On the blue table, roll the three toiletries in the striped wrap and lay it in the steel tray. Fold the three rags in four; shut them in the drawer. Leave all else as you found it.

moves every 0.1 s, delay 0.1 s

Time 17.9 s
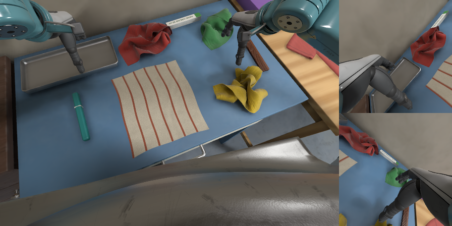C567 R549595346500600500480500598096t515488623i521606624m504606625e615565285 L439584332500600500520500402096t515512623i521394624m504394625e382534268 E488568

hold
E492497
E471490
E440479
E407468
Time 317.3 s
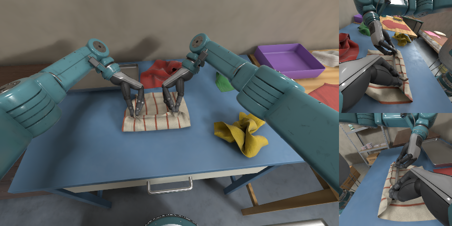C554 R505608333506562422403522510000t515541625i522549625m504547626e551561306 L471608330508562422406478473000t515460626i521448626m505452626e432559296 E494554

Lt502477492
Li498516493
Lt502476491
R500501501 L500501501
R500501501502501500500 L500502501502499500500
R500502501504501500500 L500502501504499500500
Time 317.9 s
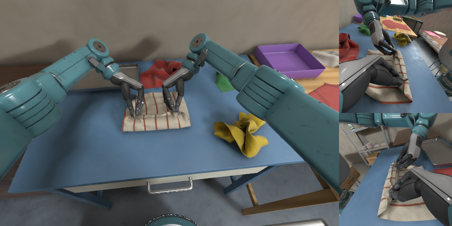C554 R505608334506562422403522510000t515541625i522549625m504547626e550560307 L471608331508562422406478473000t514460626i521448626m504452626e433558296 E494554

R500502502505500500500 L500502502505500500500i499517493
R499502502504500501500 L500502502505500500500
R500502501503500501500 L500502501504500500500
R501502501502501500500
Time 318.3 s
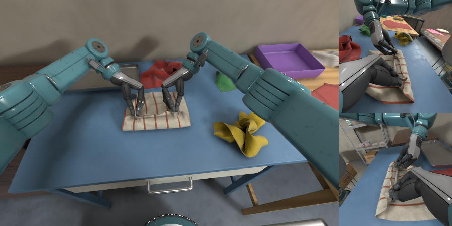C554 R504609334505567426403521512000t515541625i522549625m504547626e555562306 L471609331508567426407480471000t514460626i517447626m504452626e427560295 E494554

hold
hold
hold
hold
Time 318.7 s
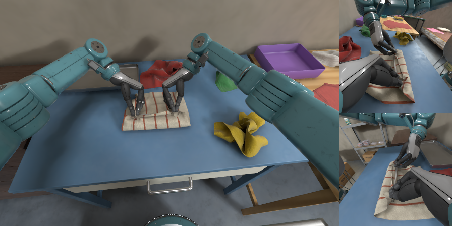C554 R504609335504568427403520513000t515541625i522549625m504547626e557563306 L471609331509568427407480470000t515460626i517447626m504452626e426560295 E494554

hold
R500500500501500500500 L499501501501500500500
R501499501502499500500t501505498i499499499m500501499 L498501501t502483494i503512496m500502498
R502499501502499500500t500493499i501511501m500513500 L498501501502500501500t501500498i503499499m500487502
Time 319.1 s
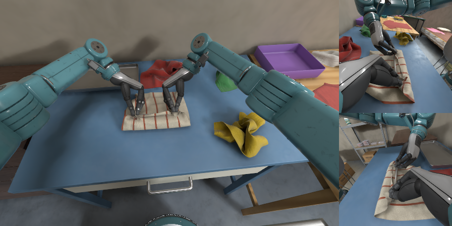C554 R504609335504569427403520513000t515541625i522549625m504547626e557563306 L471609332509569428407480470000t515460626i517447626m504452626e426560294 E494554

R502500501502500500500t500483500i500519501m500518500 L498501500502500501500t500515499i503484500m500479500
R502500501502500500500t500482500i501519500m501521500 L498501500502500500500t499517498i502481500m500481500
R501500501502500501500t500487500i499514499 L498501500502500500500t500516499i502481499m500485500
R501500501502500501500m500507500 L498501500t500507499i501492499m500483501
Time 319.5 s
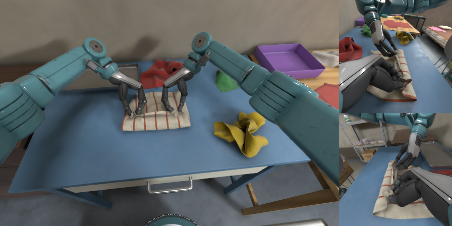C554 R505609335505571430403520513022t515528625i522565626m504565625e559564306 L470609332508571430407481470018t515471625i520437627m504439624e423560294 E494554

L498500501501500500500t500502500m500494501
R501499500501500500500 Lm500499501
R501500500
L500499500
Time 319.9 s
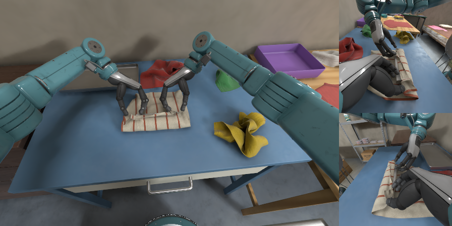C554 R506609335504572431403519514034t515522624i521571625m504572625e561564306 L469609332508572431407481469035t515478624i521429626m504427625e422560294 E494554

hold
hold
hold
R500499501502500500500 L500500501503499500500
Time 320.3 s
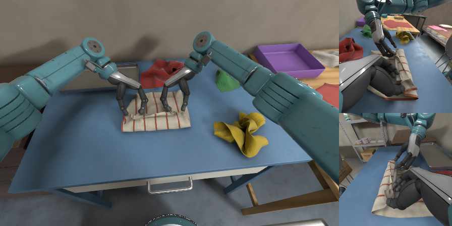C554 R506609335504572431403519514034t515522624i521571625m504572625e561564306 L469609332508572431407481469034t515478624i521429626m504428626e422560294 E494554

R500499503505500500500e508497501 L500500503505499501500
R500499505508501500500 L499499504508499502500
R501499506509502500500 L499498506510499502500e484494496
R501499507510502499500 L499498507511499502500
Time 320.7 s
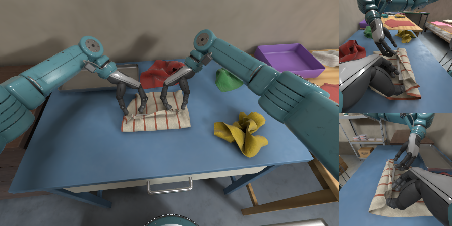C554 R506609337504578438403518516034t515522624i521571625m504572625e564564306 L469609334508578438408482466034t515478624i521429626m504428626e418560293 E494554

R501499507511501499500 L499498507511498502500
R500499507511502500500 L499499506511498502500
R500499507511502501500 L500499506511498502500
R500498507511502501500 L500499507511498502500
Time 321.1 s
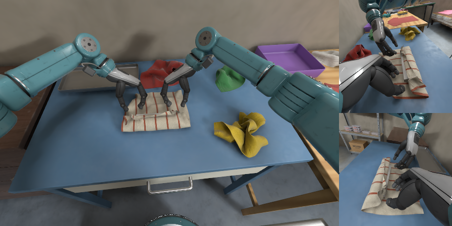C554 R506609341503587451403515521034t515522624i521571625m504572625e570564305 L469609337506587451409485462034t515478624i521429626m504428626e412558291 E494554

R500498507511502500500 L500498507511498502500
R500498507511502500500 L500498507511498501500
R500498507511502500500 L500498507510498501500
R500499505509501500500 L500499506509499501500
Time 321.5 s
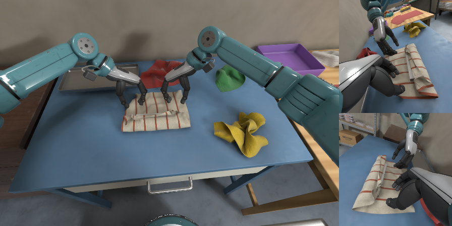C554 R506608344502594465404511526034t515522624i521571625m504572625e575564304 L469609341505594466410490457034t515478624i521429626m504428626e407557289 E494554

R500500504506501500500 L500499504507499501500
R500500502
R500500501501500501500
hold
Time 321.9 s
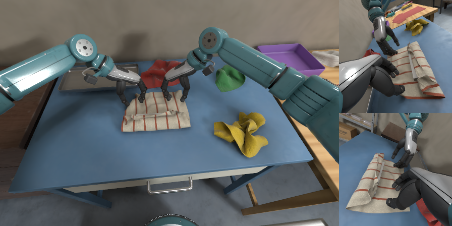C554 R506608346501596472404509528034t515522624i521571625m504572625e578564303 L469608343505596474411492455034t515478624i521429626m504428626e404557287 E494554

R500500500500500500500
R500499499
R500498497503498500500 L500499498503502500500
R499496494506496501500 L501496495506505501500
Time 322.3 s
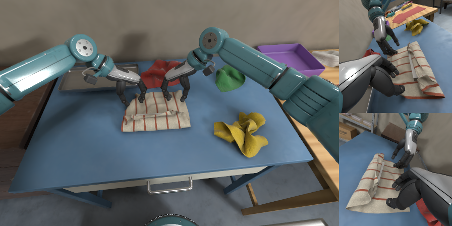C554 R506608346501596473404509528034t515522624i521571625m504572625e578564303 L469608343505596474411492455034t515478624i521429626m504428626e404557287 E494554

R498494490509493502500 L502493492509507501500
R498491487512491503500 L502491490512509500500
R498490486513490503500 L502491489513510500500e484495491
R498491485512490502500 L502491488512510500500
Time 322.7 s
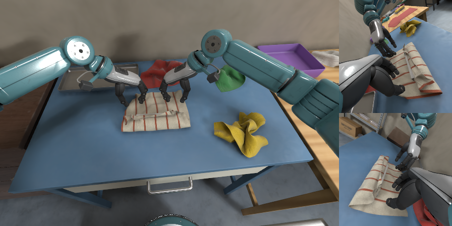C554 R505605342500599488402502518034t515522624i521571625m504572625e583565301 L469605340502599488406498465034t515478624i521429626m504428626e400556285 E494554

R500494482509493502500e516499494 L502493484509507500500
R501496478506496501500 L502495478506505500500
R502497474 L503498473
R502499473 L503500472
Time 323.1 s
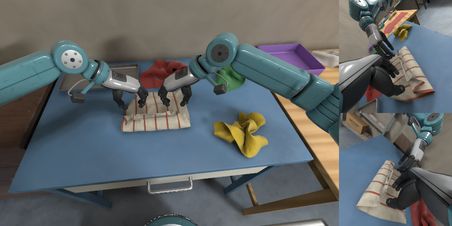C554 R505603334499600501400499509034t515522624i521571625m504572625e589565299 L470603332501600501403501474034t515478624i521429626m504428626e394555281 E494554

R502504477 L502504476
R502508482 L502507482
R501510489 L501509489
R501510494 L500510494
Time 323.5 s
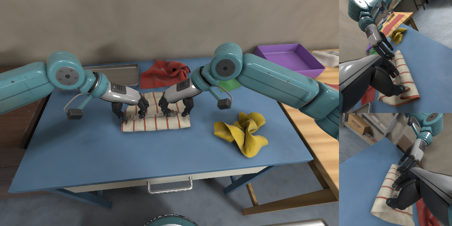C554 R506605325499600500400499509034t515522624i521571625m504572625e594567296 L471605323501600501403501474034t515478624i521429626m504428626e389556277 E494554

R500510498 L500510498
R500508501 L500509501
R499506506 L500506506
R499503509 L499503509
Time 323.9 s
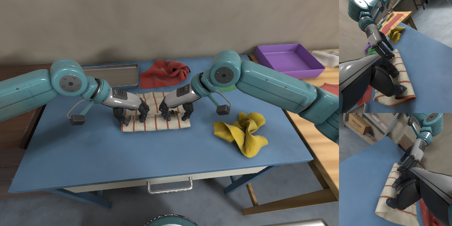C554 R506608325499600500400499509034t515522624i521571625m504572625e595569294 L471609322501600500403501474034t515478624i521429626m504428626e389558276 E494554

R499501510 L499501510
R499500510 L499501509
R499500509 L499501510
R499501509 L499501510
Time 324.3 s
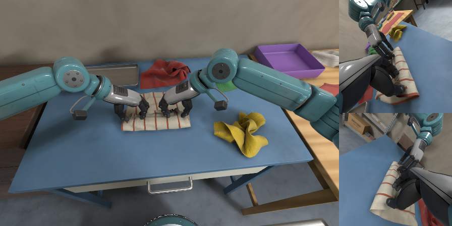C554 R505609329499600500400499509034t515522624i521571625m504572625e593569295 L470609326501600500403501474034t515478624i521429626m504428626e391558277 E494554

R499502508 L499501509
R500501508 L500502508
R499501508 L500502508
R499502508 L499502509e503498504
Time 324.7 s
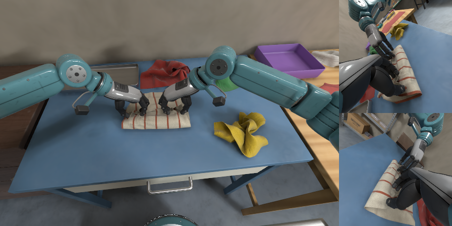C554 R505609332499600500400499509034t515522624i521571625m504572625e591569296 L470610330501600500403501474034t515478624i521429626m504428626e393559279 E494554

R499503507 L499503508e503498503
R500504507 L499504507
R500504506 L500504506
R500506504 L499506505
